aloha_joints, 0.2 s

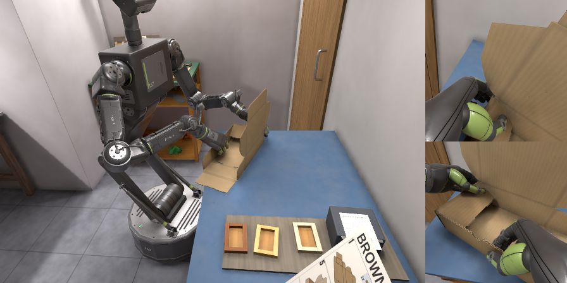R joints 38 43 -64 119 37 -55 74, 404 -38 41, -16 51 -84, 99 13 -11, 0, tips 21 44 122, 20 55 124, 5 54 123, -12 51 121, -28 54 109. L joints 14 14 -24 105 5 -55 89, 552 80 61, 42 -70 -57, -80 -59 13, 31, tips 20 -34 121, 21 -76 125, 4 -83 125, -13 -94 122, -28 -87 109. Torso joints 426. Base. Camera 801 -938 694, -36 76 -54, 92 39 -6
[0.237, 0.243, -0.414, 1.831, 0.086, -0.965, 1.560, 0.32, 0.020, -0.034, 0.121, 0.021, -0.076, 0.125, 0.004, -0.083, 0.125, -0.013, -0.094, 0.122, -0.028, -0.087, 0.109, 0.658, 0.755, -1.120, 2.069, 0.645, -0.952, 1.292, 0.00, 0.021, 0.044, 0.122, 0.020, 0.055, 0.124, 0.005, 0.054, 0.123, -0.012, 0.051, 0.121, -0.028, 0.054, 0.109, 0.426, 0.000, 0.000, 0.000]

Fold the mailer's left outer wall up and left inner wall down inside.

[0.262, 0.222, -0.483, 1.812, -0.108, -1.072, 1.602, 0.03, 0.018, -0.051, 0.115, 0.020, -0.063, 0.123, 0.004, -0.071, 0.124, -0.013, -0.090, 0.122, -0.027, -0.076, 0.109, 0.647, 0.746, -1.133, 2.048, 0.643, -0.959, 1.291, 0.00, 0.021, 0.078, 0.101, 0.020, 0.036, 0.115, 0.005, 0.046, 0.119, -0.012, 0.048, 0.120, -0.028, 0.054, 0.109, 0.426, 0.000, 0.000, 0.000]
